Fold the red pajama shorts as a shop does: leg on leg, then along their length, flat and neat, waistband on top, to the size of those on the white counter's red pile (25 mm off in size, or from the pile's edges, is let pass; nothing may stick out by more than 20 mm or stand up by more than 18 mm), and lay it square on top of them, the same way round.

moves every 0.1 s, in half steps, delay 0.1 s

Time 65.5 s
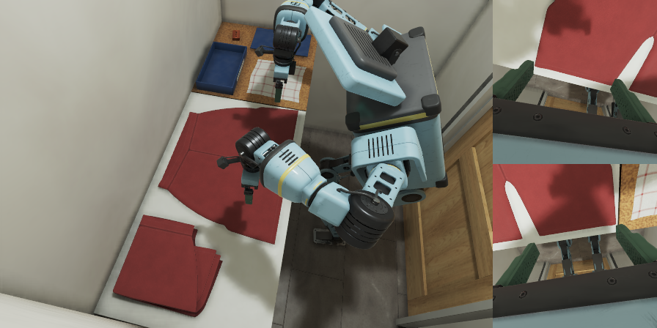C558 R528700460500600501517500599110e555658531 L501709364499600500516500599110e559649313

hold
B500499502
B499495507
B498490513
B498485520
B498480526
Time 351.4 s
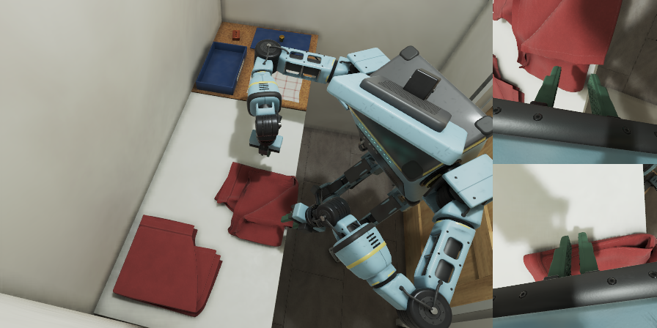C558 R516742419505599516596500471012e517684487 L534743346450585519581553476039e606702273

R506494546500504500500 L525524510504498522500
R505494544500504500496 L522532511504500522504
R504494542e519490539 L517534510505500524500
R505494541501502498500e519490539 L513532509505498524500
R506496539e518498533 L508526506503498520500
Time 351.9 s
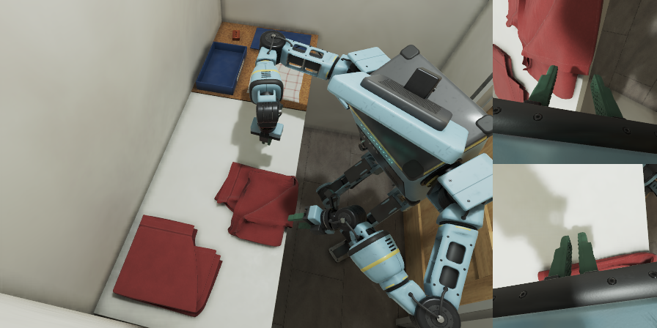C558 R518740431505599516595500468011e523682499 L539750349433571522568571480048e616712271

R506498539503504500500 L505522504503500517503
R501492536 L499514502502500514500
R503496534500502500500 L499516502505500511500
R504496532500502500503 L499514502503500510500
R503496530 L499510502501500508500
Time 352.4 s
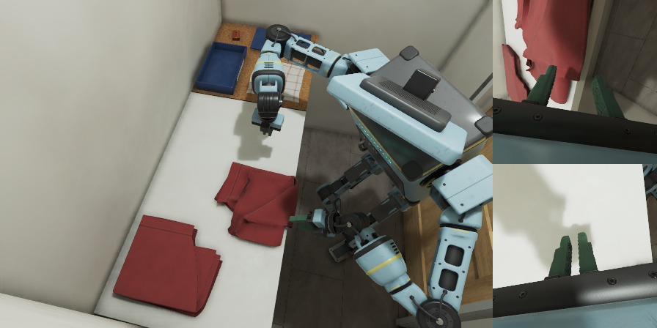C558 R519739441506599516594500466014e528683508 L540755350424561524558579482051e622719271

R502498524500502500496 L497508500503500507500
R501498518 L496508499503500507500
R502498511
hold
hold
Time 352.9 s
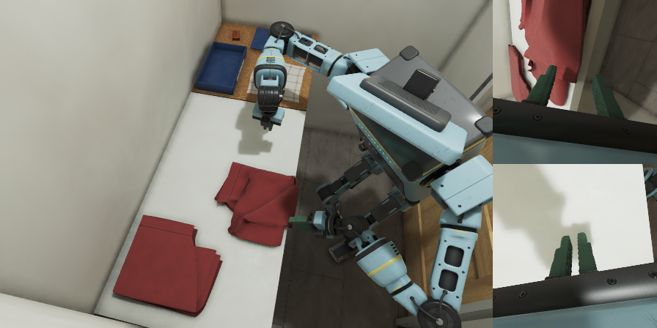C558 R519738445506599516594500465010e531684512 L539757350422557524555582483051e624722272

hold
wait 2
L492500504
L484502508
L480502510
L479500509
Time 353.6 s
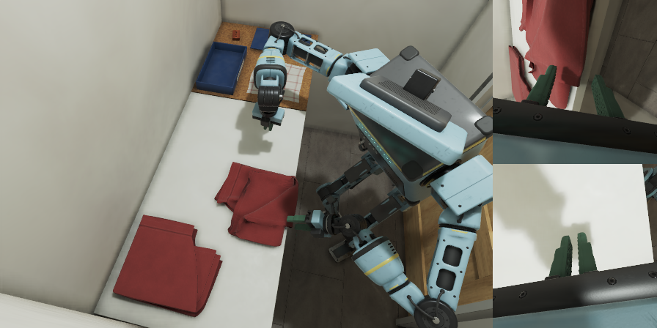C558 R519738445506599516594500465010e531684512 L536757351422557524555582483051e621722273

L479498509
L483496507e478494506
L489490505
L495486504500500500492
L499488502
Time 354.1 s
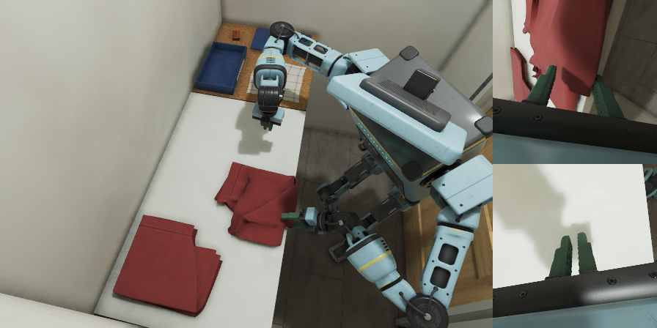C558 R519738445506599516594500465010e531684512 L532755353422557524555582483050e616721274

L499486502500500500483
L498488499
L500490500500500500490
L501496498
L502500497500500500491
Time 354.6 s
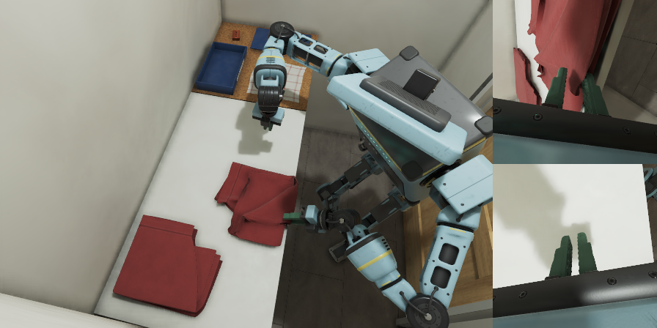C558 R519738445506599516594500465010e531684512 L532752353422557524555582483023e616720274

L504504498
L506506499500500500493
L506508499
L504510498
L503506500
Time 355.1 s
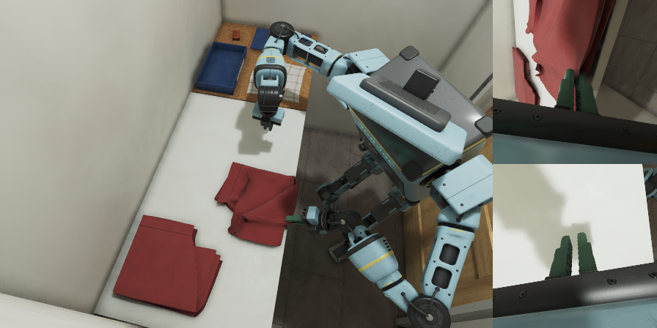C558 R519738445506599516594500465010e531684512 L534754353422557524555582483005e617721274

hold
hold
L500500500500500500495
hold
hold
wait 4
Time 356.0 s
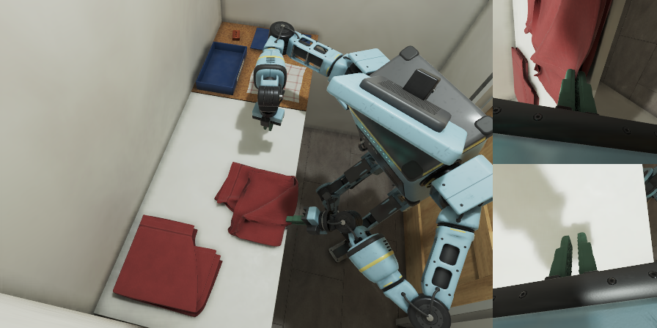C558 R519738445506599516594500465010e531684512 L534754353422557524555582483003e618721274

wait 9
L502492501500502497500
L500482503497504493500
L498476506497506490500
L496472509495508489500
L495470511494508488500
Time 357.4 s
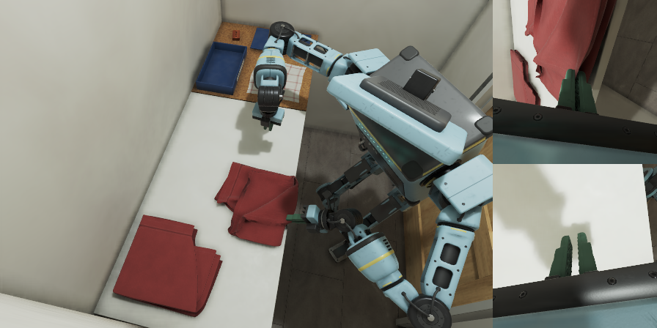C558 R519738445506599516594500465010e531684512 L534750353426562526558579479002e613715273

L493470513495508486500
L491470516496510485500
L488472516493510485500
L486472522490514483500
L484472525488518479500
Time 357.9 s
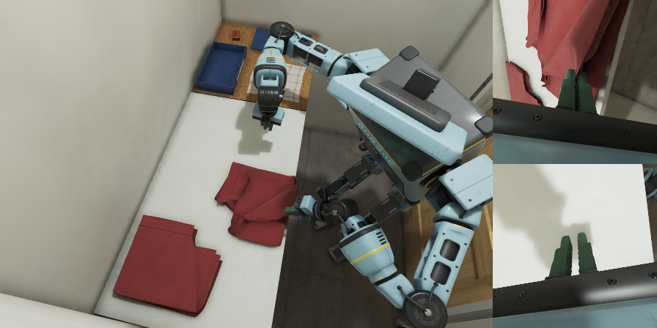C558 R519738445506599516594500465010e531684512 L531742358437572528566569470002e603705276

L479472532486522478500e439440533
L475472538485522477500e434444543
L471474543485522477500
L470478545485522477500
L470486545484522478500
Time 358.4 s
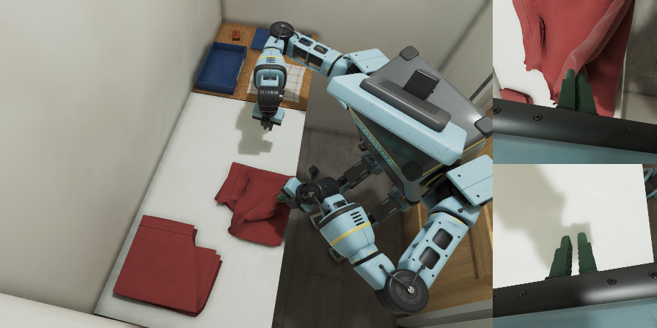C558 R519738445506599516594500465010e531684512 L525735366458586528570551450002e588693285

L469494542484522481500
L469504542487520483500
L471512540489518487500
L470520538489516492500
L470526538489516492500
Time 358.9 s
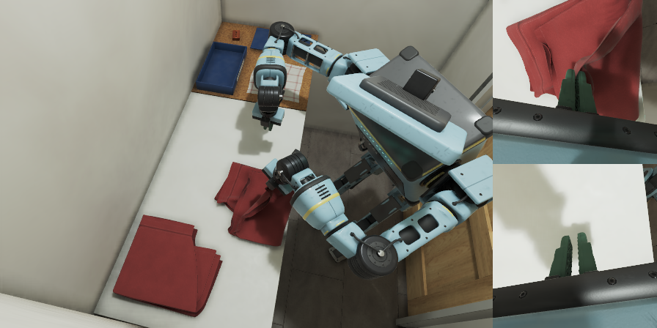C558 R519738445506599516594500465010e531684512 L516735379480596522564529429002e572688308

L474528536490516490500
L478528531489516492500
L481528526489512492500
L482528524490510493500
L485526521491508496500e488500551
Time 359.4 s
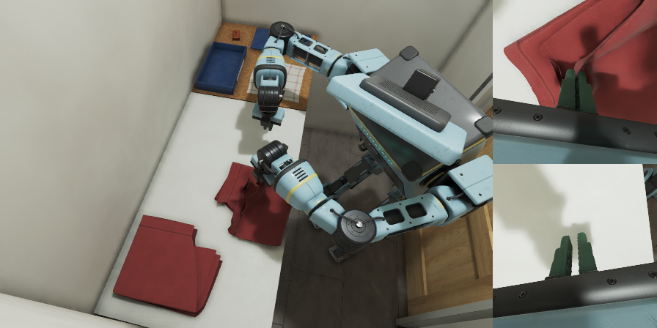C558 R519738445506599516594500465010e531684512 L509743388491599513556516419002e566690325

L487526518491506496500
L488524516492506497500
L491526513494506495500
L492522511495506496500
L494518508494504498500
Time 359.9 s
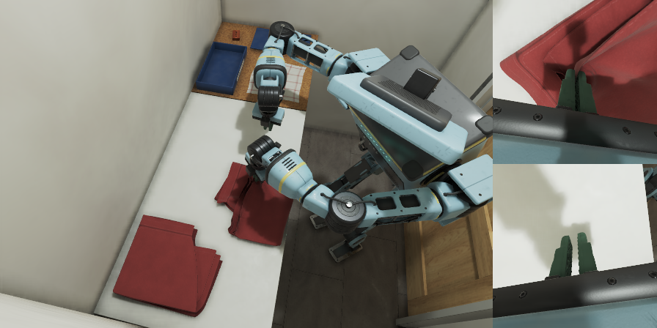C558 R519738445506599516594500465010e531683512 L506750392497600506551507414002e564692337

L496510505
hold
hold
L500500500501502498511
hold
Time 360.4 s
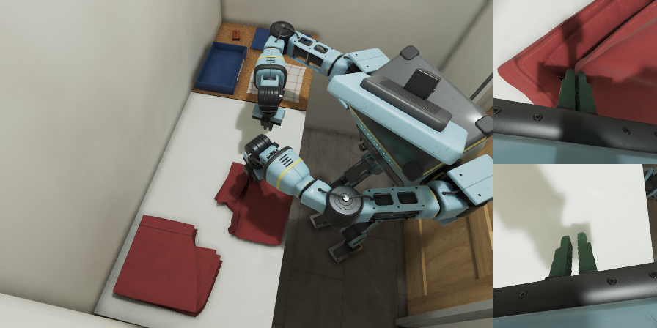C558 R519738445506599516594500465010e531683512 L505752393497600504549505413006e564693339

L500500500500500500500
L500500500
L500500500500500500512
hold
L500498500500500500512
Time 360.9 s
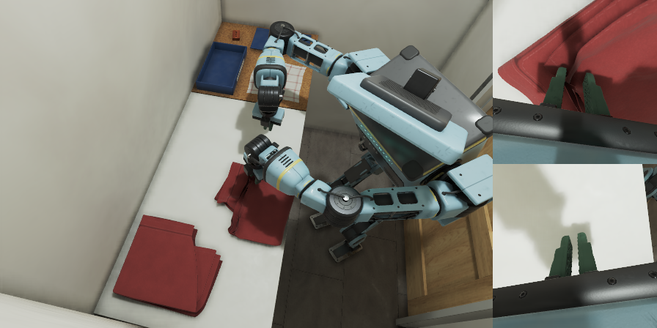C558 R519738445506599516594500465010e531683512 L505752393498600504549505413025e564693339

L500496500
L500492500500500500504
L500484500
L500476500
L500472500
